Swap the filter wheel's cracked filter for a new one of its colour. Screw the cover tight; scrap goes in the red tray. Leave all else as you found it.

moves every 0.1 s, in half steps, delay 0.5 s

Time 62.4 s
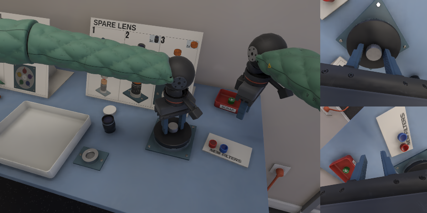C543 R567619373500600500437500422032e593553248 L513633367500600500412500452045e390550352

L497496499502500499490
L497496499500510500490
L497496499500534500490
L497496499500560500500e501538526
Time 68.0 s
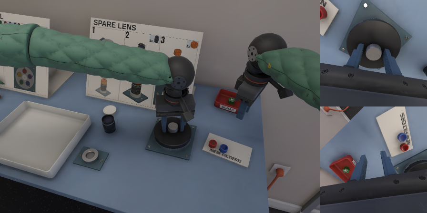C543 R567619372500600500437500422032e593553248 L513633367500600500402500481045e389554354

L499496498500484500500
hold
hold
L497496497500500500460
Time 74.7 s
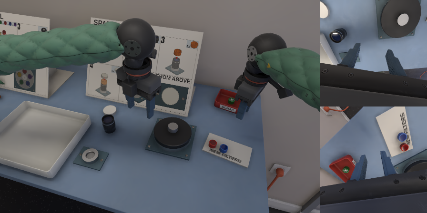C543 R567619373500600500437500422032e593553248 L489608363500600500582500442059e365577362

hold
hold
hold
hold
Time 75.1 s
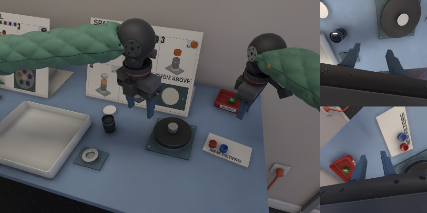C543 R567619373500600500437500422032e593553248 L489608363500600500582500442059e365577362

hold
hold
hold
hold
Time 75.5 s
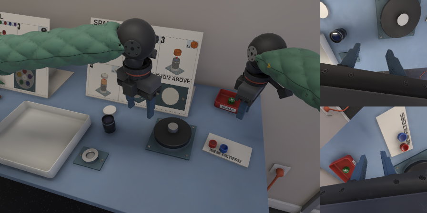C543 R567619373500600500437500422032e593553248 L489608363500600500582500442059e365577362

done
